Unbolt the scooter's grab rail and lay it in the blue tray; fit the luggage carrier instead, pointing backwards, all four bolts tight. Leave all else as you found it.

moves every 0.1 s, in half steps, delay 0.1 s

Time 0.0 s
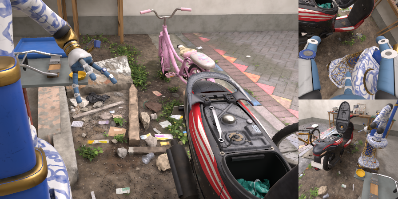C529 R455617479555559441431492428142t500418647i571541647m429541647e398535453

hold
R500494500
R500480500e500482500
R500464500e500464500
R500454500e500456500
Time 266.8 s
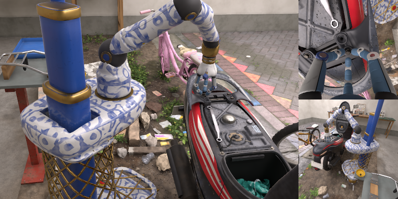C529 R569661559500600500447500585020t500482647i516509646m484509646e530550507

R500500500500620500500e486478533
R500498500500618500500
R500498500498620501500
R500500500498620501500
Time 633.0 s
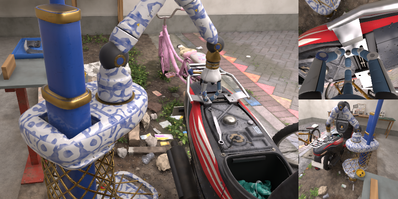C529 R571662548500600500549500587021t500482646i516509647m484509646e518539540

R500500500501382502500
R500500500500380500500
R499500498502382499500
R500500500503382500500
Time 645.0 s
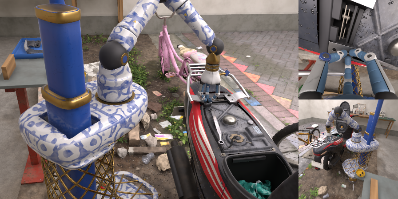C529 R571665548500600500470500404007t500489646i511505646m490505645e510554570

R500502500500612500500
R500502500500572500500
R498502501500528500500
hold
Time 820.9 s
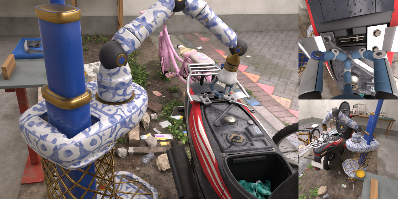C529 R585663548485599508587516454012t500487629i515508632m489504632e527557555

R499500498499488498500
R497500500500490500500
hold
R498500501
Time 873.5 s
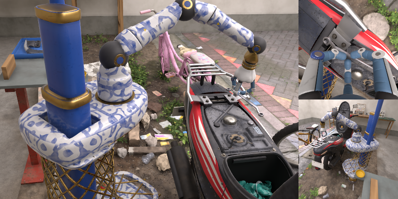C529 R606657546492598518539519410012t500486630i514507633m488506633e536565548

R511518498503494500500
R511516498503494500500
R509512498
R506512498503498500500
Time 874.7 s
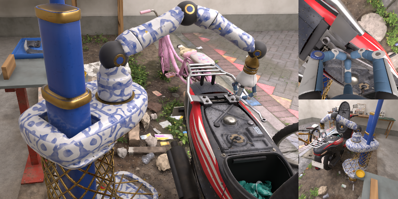C529 R608662545494599514542515411012t500487630i514507633m488506633e538569548

R500500500
hold
hold
R500500500e500504506
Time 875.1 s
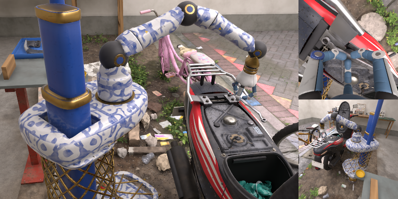C529 R608662545493599514542515411012t500487630i514507633m488506633e538569548

R500502500e498506507
hold
hold
hold
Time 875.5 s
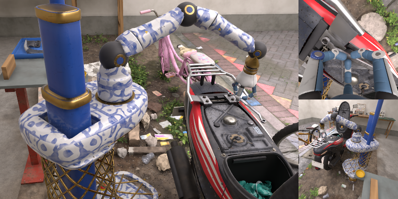C529 R608663545494599514542515411012t500487629i514507633m488506633e538570549

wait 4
R499498498500502500500
hold
R498500501
hold
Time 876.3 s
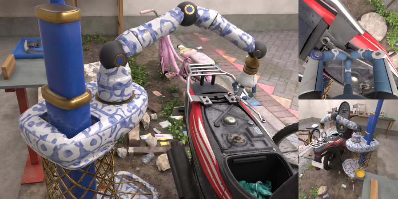C529 R608662545494599514542515410012t500487629i514507633m488506633e538570549

R498500504
R498500504
R498500504
R500500503497498500500
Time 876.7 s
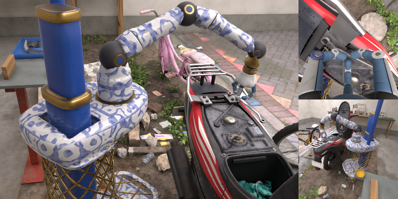C529 R608663546494599514542515410012t500487630i514507633m488506633e538570549

R501500504496494498500
R502498506495492497500
R501498504493494495500
R498500501492502497500
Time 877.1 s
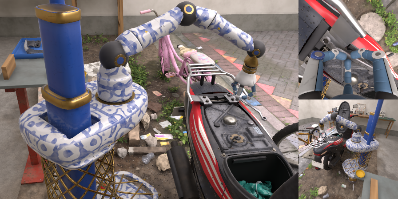C529 R608663547495599510546511412012t500487630i514507633m488506633e537570551

R496500498492510497500
R493500495495514497500
R493500495495512497500
R499500498496502498500
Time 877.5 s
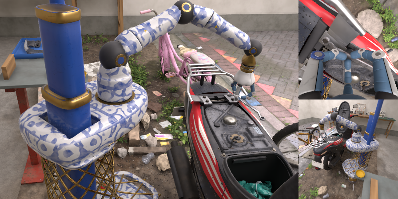C529 R607663546498600506538506408012t500487629i514507633m488506633e535569554

R504500502497492500500
R504502499501492502500
R505500496504498502500
R503500495
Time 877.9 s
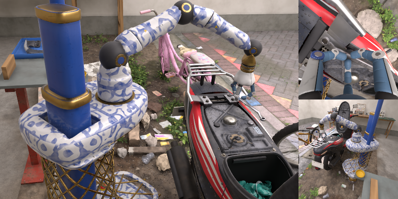C529 R608663546497600507542508410012t500487629i514506633m488505633e536569553

hold
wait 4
R500500497500500500500t500499502i496500497m504500497
Rt500496502i500502498m499502498
Rt500493503i504504499m495505499
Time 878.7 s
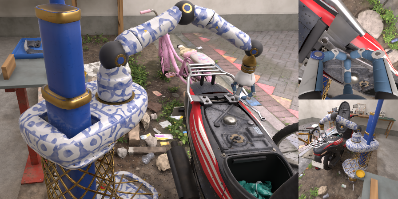C529 R608663546496600508542509410013t500486629i514506633m488505633e536569552

Rt500492504i505505500m493506500
Rt500493502i504504500m494505500
Rt500497501
Rm499501500
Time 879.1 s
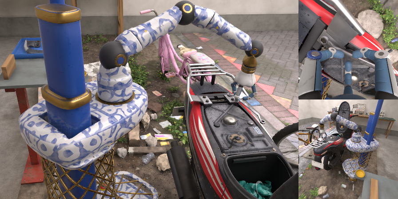C529 R608663545496600507542508409027t500479632i519511632m482511632e536569552

hold
R500496500t500499500
R500492500
R503486497
R506478492
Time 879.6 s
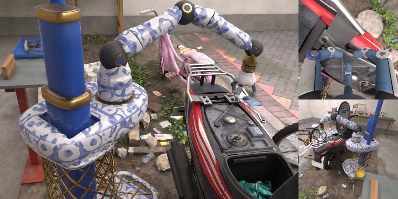C529 R608662546496600507542508409029t500477632i519511632m481511633e536569552

R515476474500502500500t500501500
R526482454500504500500
R539490435500504500500
R548498421499506498500
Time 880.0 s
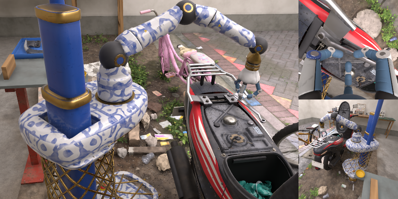C529 R612658538497600507540508409029t500478632i519511632m481511632e540570546

R552504413499506498500
R551510416500506500500
R546516428500506500500
R542524442
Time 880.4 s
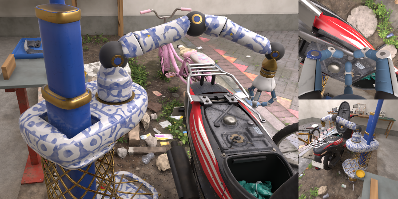C529 R623659520497600507536507407029t500478632i519511632m481511633e548581531

R536532456
R531538465
R525538473
R520534480500500497500
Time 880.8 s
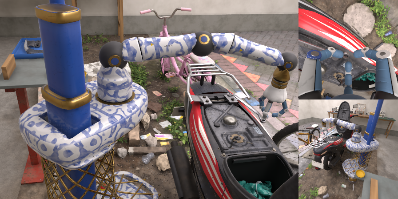C529 R630666511496600506535507407029t500478632i519511632m481511633e553598516

R511530488e500568448
R502524493e498528483
R499516496e501498507
R499508498e501498507
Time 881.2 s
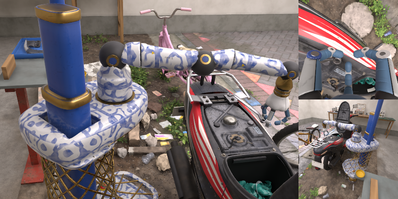C529 R632672508497600506535507407029t500478632i519511632m481511633e553605511

Re500504497
hold
hold
hold
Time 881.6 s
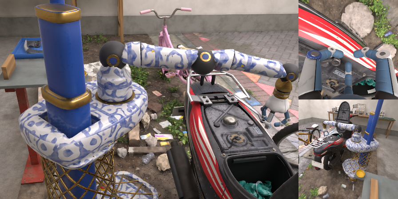C529 R632673508498600506535507407029t500478632i519511632m481511633e553606511

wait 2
R496500495
R491500492
R485498492e498450534
R484498490
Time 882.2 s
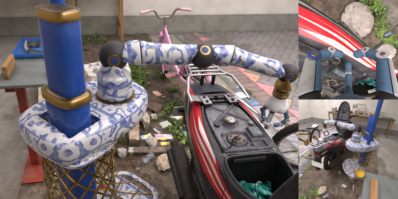C529 R630673507498600507535507407028t500478632i519511632m481511633e553598518

R483500493
R483500493
R489500494
Rt500499501
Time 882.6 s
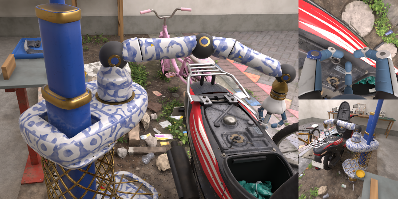C529 R628673506498600507535507407028t500479632i519511632m481511633e552592521

hold
hold
R492498494500502500500
R485496489500504500500t500499501
R482494489500506500500
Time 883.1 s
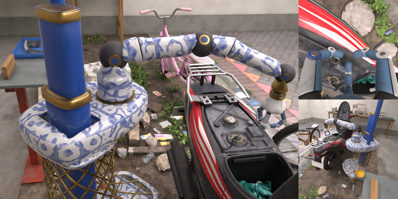C529 R626672505498600507534507406029t500478633i519511632m481511633e552590522

R481492490498506501500
R486496493498504501500
hold
hold
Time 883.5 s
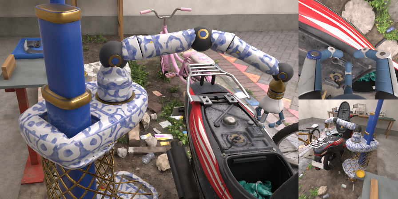C529 R624671504498600507530507405029t500478633i519511632m481511633e551587524

R489498494500502500500
R482494489500506500500
R478492487500508500500
R478494490500508500500
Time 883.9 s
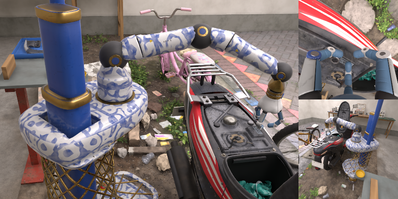C529 R621670502498600507526507404029t500477633i519511632m481511633e550583525

hold
R490500495t500501499
hold
hold
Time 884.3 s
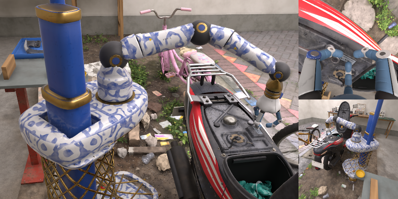C529 R620670502498600507524507403029t500477633i519511632m481511633e549581526

R488500492500502500500
R478498487500506500500
R473498487499508498500
R471498488497508500500
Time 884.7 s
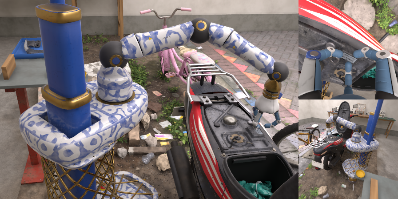C529 R617669501499600507519507402030t500477633i519511632m481511633e548578528

R470498489498508501500t500502499
R468498491500508500500
R468500491500508500500t500503499
R465500490500508500500
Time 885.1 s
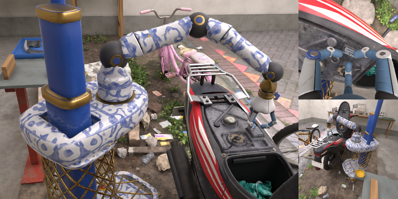C529 R613669500500600507511507401029t500477633i519511632m481511633e547574530

R465500490500506500500
R465498490498506501500e492486515
R472498492t500503499
R481500493501498502500
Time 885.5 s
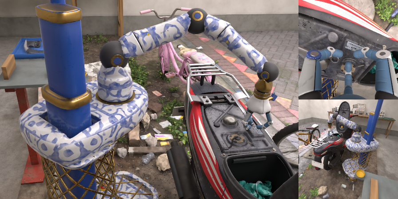C529 R609669499500600506505506400029t500477633i519511632m481511633e545572533

hold
R485500495
R482500494500496500500
R474500491500500500500
